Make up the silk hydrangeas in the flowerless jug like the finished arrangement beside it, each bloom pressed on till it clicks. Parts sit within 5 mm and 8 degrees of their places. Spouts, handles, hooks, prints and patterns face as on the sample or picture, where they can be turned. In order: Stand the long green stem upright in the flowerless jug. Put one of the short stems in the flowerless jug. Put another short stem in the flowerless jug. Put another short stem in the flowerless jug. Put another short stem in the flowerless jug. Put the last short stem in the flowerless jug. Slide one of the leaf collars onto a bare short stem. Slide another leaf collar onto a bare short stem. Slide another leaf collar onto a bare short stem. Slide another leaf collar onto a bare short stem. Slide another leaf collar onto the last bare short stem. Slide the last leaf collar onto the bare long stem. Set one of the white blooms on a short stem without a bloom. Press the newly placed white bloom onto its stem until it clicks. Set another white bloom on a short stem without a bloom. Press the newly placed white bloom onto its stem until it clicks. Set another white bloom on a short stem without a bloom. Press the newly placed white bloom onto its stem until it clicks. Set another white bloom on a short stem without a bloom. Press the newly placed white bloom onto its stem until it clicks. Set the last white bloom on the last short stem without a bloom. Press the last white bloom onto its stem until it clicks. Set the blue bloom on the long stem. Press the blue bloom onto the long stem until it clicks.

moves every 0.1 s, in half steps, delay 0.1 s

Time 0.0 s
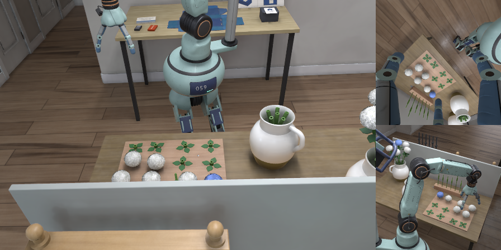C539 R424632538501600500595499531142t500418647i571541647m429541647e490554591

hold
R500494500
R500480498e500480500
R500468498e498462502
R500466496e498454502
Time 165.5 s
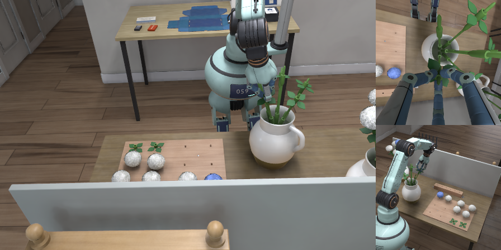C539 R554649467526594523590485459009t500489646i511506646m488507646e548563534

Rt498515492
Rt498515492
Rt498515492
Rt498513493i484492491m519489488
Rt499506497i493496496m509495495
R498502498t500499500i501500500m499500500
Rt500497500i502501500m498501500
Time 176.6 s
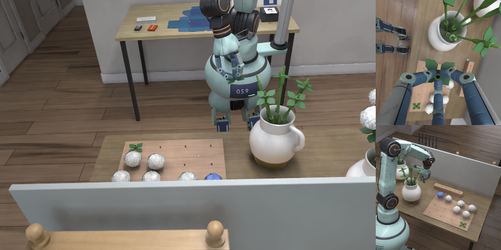C539 R536643496528595483463494407010t500487646i511506646m489506645e552544577

R545472493503520490500
R527498495501510494500
R510508497
R502504498
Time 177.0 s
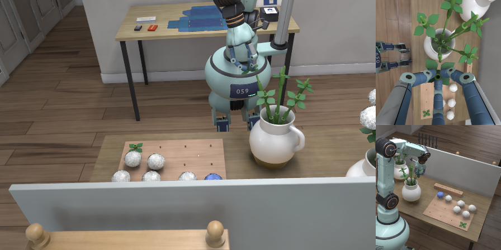C539 R545639495531593481452498412010t500487646i511506646m489506645e553544580

hold
Ri484488489m515487489
hold
R502502498
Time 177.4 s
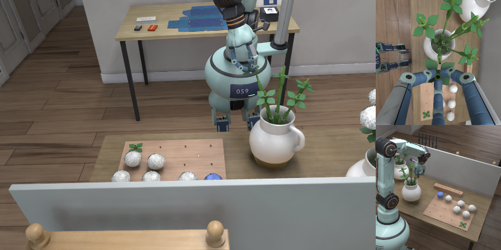C539 R545639494531593481452498412010t500487646i511506646m489505645e553544579

R504502498
R506502497
R508504497502502500500
R510504497
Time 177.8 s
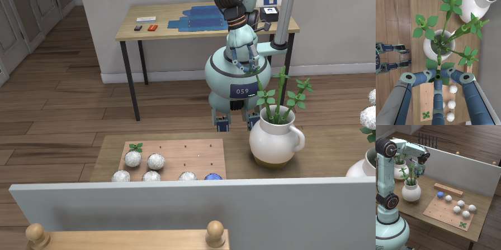C539 R546640494531593482452499412010t500487646i511506646m489505645e553544579

R509504495
R509504495500500498500
R508506497
R508506497
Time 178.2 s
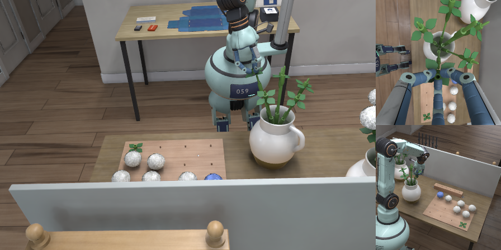C539 R548641493532593482451500413010t500487646i511506646m489505645e553544578

R508506497502500500500
R506508497
R504508496
R504510498
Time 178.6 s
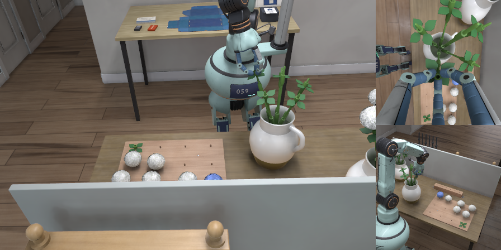C539 R550642492531593483451501413010t500487646i511506646m489505645e553544577

R504510498
R504510498
R504510498
R502510498
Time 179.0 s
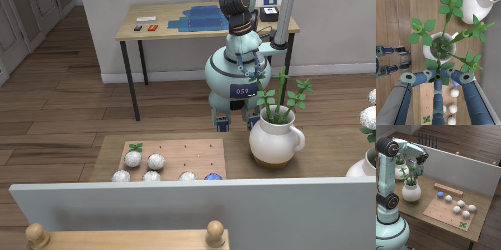C539 R551644492531593483451500413010t500487646i511506646m489505645e552544576

R502510498
R502510498
R504510498
R504510498
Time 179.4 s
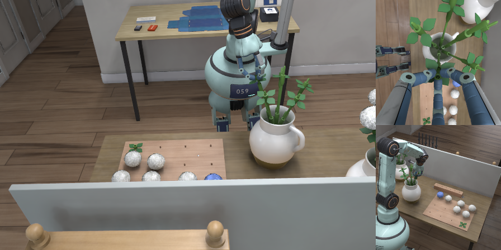C539 R551647492531593483451501413010t500487646i511506646m489505645e552545574

R504510498
R502510496t500517491i485487490m515487490
R502510496
R502510498
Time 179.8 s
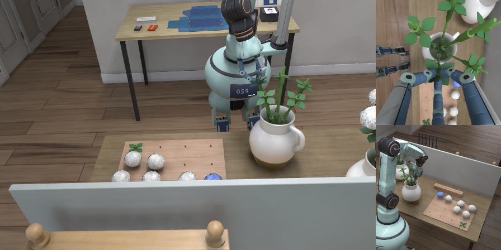C539 R552649491531593483451501413010t500487646i511505646m489505646e552545573

R504510498
R504508498
R500500500
hold
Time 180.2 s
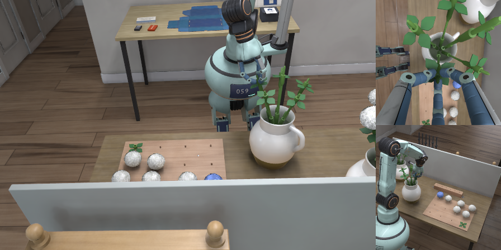C539 R552650491532593483452501413010t500487646i512505646m489505646e552545572

hold
hold
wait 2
R500500502t500513494i489491493m511491493
Rt500504498i497497498m503497498
